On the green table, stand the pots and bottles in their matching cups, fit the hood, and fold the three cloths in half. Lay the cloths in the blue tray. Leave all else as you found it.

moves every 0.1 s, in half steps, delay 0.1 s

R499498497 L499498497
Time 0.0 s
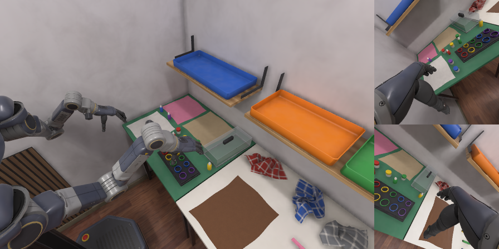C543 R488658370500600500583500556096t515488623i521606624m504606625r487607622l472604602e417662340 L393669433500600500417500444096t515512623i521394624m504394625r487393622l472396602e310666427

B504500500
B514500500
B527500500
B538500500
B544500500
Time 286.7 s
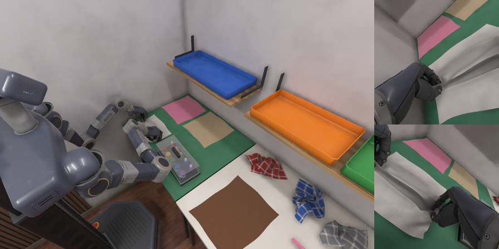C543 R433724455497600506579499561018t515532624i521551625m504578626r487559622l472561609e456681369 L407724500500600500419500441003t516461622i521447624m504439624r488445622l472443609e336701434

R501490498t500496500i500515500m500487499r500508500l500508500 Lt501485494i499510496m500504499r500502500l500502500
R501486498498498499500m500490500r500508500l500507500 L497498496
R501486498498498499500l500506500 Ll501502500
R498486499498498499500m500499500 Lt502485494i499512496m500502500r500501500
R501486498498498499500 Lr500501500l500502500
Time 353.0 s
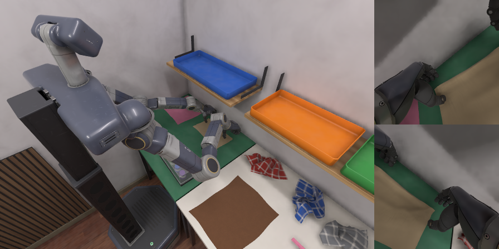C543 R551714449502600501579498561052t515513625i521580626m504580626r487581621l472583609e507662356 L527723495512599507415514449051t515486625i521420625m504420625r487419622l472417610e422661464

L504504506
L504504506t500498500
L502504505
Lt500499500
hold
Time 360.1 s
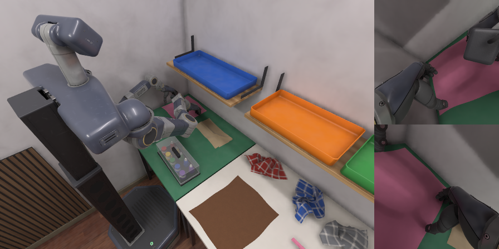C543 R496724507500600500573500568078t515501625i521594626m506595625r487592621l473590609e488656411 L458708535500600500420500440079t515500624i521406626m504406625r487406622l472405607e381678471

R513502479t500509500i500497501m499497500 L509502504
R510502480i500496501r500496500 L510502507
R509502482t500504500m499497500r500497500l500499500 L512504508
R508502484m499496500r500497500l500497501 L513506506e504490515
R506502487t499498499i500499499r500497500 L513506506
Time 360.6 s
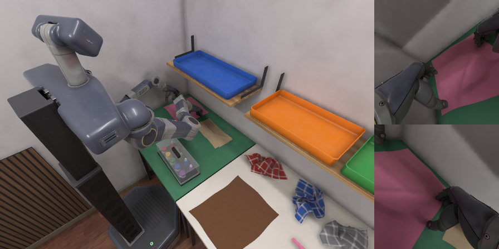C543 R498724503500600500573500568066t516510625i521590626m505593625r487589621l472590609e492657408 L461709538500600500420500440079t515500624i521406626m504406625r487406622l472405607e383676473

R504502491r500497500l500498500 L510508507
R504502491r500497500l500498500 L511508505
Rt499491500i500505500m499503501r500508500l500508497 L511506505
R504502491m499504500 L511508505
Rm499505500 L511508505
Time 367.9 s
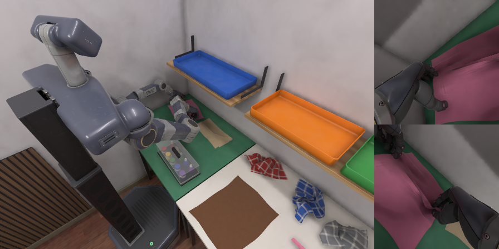C543 R494724500500600500577500564000t516542622i521556625m505555625r488552622l472554610e491659407 L471724545501600501417501444074t515500623i521414624m504410624r487413622l472412609e391670479

Rt501513495l500499500 L504508502t500488501i499508501m500503501r500505500l500505500
Rm500496498r500499500 L503508504499498502500t501481500i499514500m500505500l500504499
Ri499490497 Lt501478500i499514500m500505501r500504500
R502500496 Lt501482499i499511499m500505500r500504500l499501498
Rl500499500 Lt501488499i500507500m500505500r500506500l499504499
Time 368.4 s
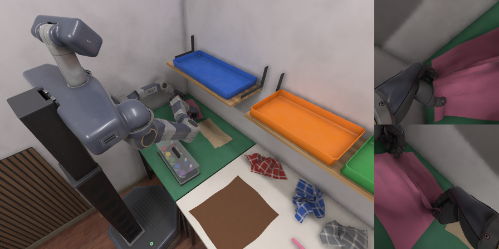C543 R494724500500600500577501564000t516542623i521556625m504554625r488550622l472553610e491659407 L472724546501600500417501444056t515489625i521422625m504415625r487418622l473418610e392669480

Ri500490496 Lt500493499m500505500r500507500l500507500
Rt501514494 Lt500495499m500504500r500506500l500506500
Lt500498500i500503500m500504500r500506500l500505500
Lt500499500l500504500
Lt500500501r500503500
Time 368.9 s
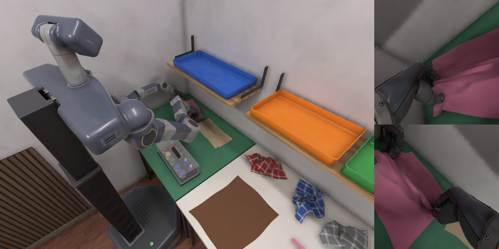C543 R494724500500600499577501564000t516542623i521555625m504554625r488550622l472552610e491659406 L472724546501600501417501444042t515482624i521428625m504421625r487428622l472426609e392669480

Lm500502500r500502500l500502500
hold
Li500502500m500502500r500502500l500502500
Li500503500
Lr500502500l500502500
R501498498 L496508496m500501500
R501496498 L496506494
R501492498 L496502494m500502500l500501500
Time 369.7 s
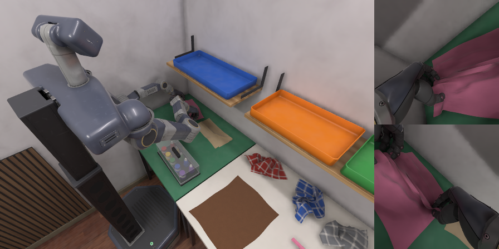C543 R494724500500600499577501564000t516542623i521555625m504554625r488550622l472552610e491659406 L472724546501600500418501443040t515481625i521429625m504424625r487433622l472431609e392669480

R500488496 L496498496r500501500
R501486494 L496494496i500503500
R500486496e507492499 L498490495t500499499l500501500
R500486496503500499500e508492502 L502488496m500501500r500501500
R500486496 L501488498t500505500i500488500m500494500r500488500l500486500
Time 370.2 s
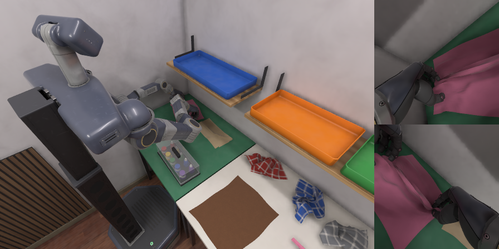C543 R494721500500600500577500564000t516542623i521555625m504554625r488550622l472552610e492658406 L472723546500600500418500443037t515481624i521432625m504426625r487434622l472432609e391669480

R500488496500500500500 L501486498t500512500i500482500m500487500r500480500l499479500
R502488496 L499486497499500502500i500484500l500483500
R500488496 L499488497t500507500r500490499l501492499
R500488496 L501490498
R500490496 L501492498r500498500
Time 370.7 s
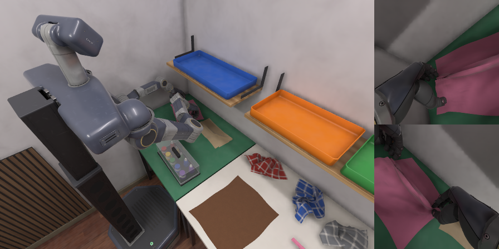C543 R495718499500600500577500564000t516542623i521555625m504554625r488550622l472552610e494657405 L472720546499600499418499443064t515493624i522414625m504413625r487414621l472411609e392669481

R502492496 L499494497
L499496497
hold
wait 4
R502500496
hold
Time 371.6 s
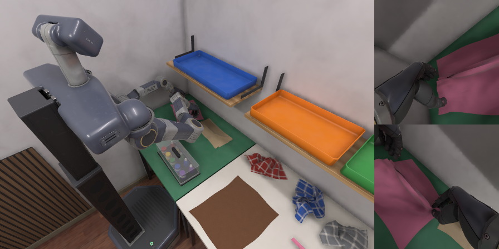C543 R495717499500600500577500564000t516542623i521555625m504554625r488550622l472552610e494657405 L472719546499600499418499443065t515493624i522414625m504413625r487413622l472411609e392669481

hold
R499498497
Lt500495500i499504500m500504500r500504500l500505500
L502498496t500488500i499511500m500512500r500512500l500511500
L504498497t500492500i500504500m500502500r500506500l500505500
L506498496t500499500i500502500m500502500l500502500
L509500496501502498500t500497500i500504500m500504500r500503500l500503500
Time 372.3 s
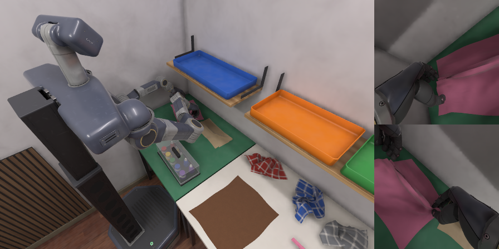C543 R495717499500600500577500564000t516542623i521555625m504554625r488550622l472552610e494657404 L472719546499600499418499443048t515484624i521421625m504421625r487421622l472420609e392668481

L511500496t501490499i500507500m500505500
L513498497501502498500t500498500i500503500m500502500r500503500
L515498496501504498500t500493499i500504499m500503499r500501500
L515500496t499503500i500499500m500501500
L515500496503504499500i500499500
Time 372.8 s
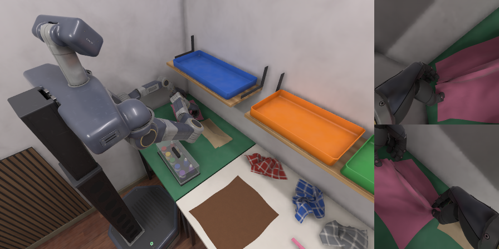C543 R495717499500600500577500564000t516542623i521555625m504554625r488550622l472552610e494657404 L476719545500600500416500445039t515479624i521426625m504424625r487424622l472422609e394667481

L513500496
L513502496501502498500
L512504495501502498500
L509508496
L504512497500502500500
